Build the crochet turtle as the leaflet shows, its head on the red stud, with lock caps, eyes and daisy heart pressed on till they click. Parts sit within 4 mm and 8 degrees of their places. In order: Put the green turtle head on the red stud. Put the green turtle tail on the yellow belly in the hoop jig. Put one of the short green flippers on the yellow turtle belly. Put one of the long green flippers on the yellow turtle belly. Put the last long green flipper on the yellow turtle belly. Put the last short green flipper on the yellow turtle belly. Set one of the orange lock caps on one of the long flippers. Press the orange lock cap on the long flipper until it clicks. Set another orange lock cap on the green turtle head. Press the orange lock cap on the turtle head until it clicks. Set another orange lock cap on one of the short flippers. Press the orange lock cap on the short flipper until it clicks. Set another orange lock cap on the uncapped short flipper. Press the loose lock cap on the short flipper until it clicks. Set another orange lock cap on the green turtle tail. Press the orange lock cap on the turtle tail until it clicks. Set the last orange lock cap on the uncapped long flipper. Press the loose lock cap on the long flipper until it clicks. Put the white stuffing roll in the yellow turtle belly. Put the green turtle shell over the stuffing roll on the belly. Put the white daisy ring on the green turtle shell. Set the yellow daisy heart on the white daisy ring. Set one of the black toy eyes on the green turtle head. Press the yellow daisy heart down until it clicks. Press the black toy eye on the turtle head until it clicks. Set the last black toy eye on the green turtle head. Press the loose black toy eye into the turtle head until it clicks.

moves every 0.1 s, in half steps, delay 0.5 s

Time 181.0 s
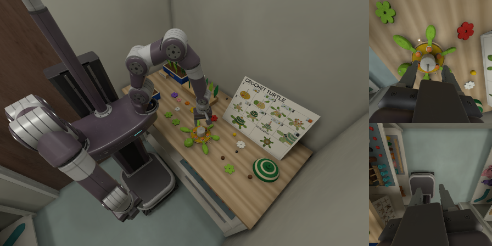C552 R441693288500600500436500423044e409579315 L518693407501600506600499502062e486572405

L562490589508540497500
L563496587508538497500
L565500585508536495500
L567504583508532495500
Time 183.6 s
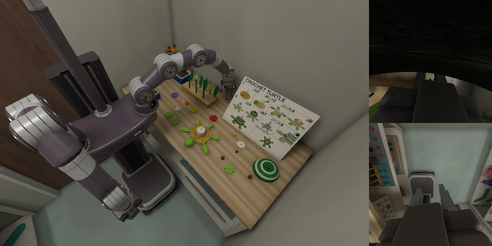C552 R441693288500600500436500423044e409579315 L571708477522596516559500419024e510610442

L497528506500498500500
L495534506
L497528506
L496524502
L496518500
L498512500
L498506500
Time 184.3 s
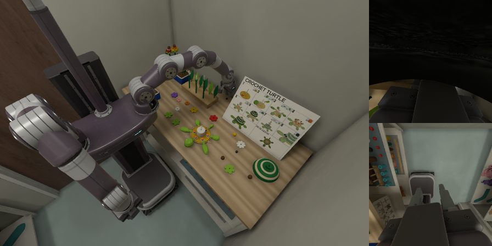C552 R441693288500600500436500423044e409579315 L571713478522596516560500420024e511615443

L498504500
hold
hold
L498496500500500500476
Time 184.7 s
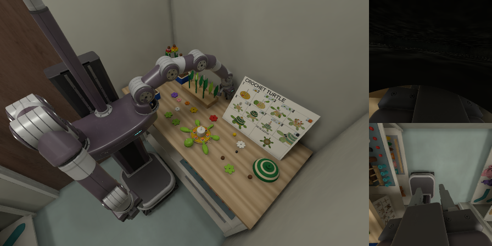C552 R441693288500600500436500423044e409579315 L571718479522596516560500420024e511618443

hold
hold
hold
hold
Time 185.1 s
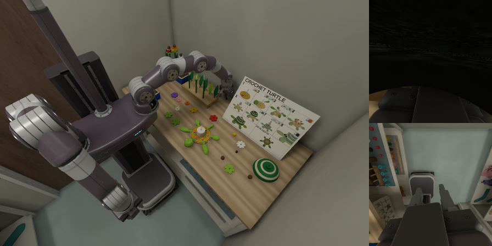C552 R441693288500600500436500423044e409579315 L571720479522596516560500420024e511619444

hold
L496490498
L496480498
L498468498
L496460496500502500500
L493440491500510504500
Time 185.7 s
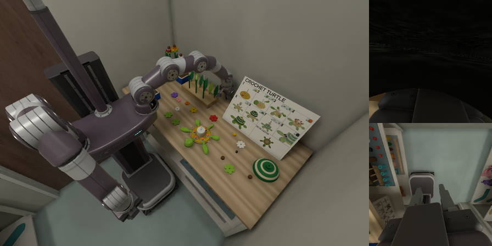C552 R441693288500600500436500423044e409579315 L571720479522596516560500420013e511619443

L489424483499518510500
L473418466497522514500
L457424445495522514500
L446438430495516512500
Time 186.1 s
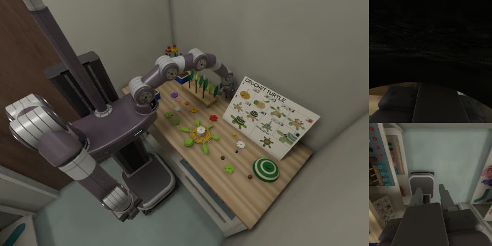C552 R441693288500600500436500423044e409579315 L571715478522596516559500420013e511616443

L439450421495510510500
L439460415495504508500
L440466411495500506500
L442470408495500506500
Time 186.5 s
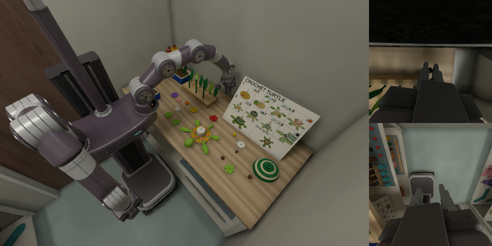C552 R441693288500600500436500423044e409579315 L567700473517598513548503412013e508603440

L444474404495498506500
L448476404495496506500
L448480402494496504500
L448482402494496504500
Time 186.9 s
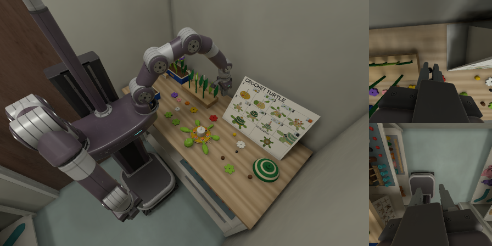C552 R441693288500600500436500423044e409579315 L554689453512599509543503410013e500584429

L450482402492496505500
L450482402
L448486404494498504500
L455488413
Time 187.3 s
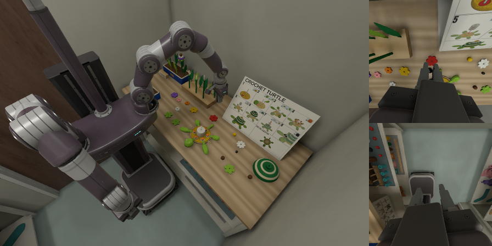C552 R441693288500600500436500423044e409579315 L545684435509599507544503410013e494576421

L464492431496498502500
L472496452
L481498469
L491498485
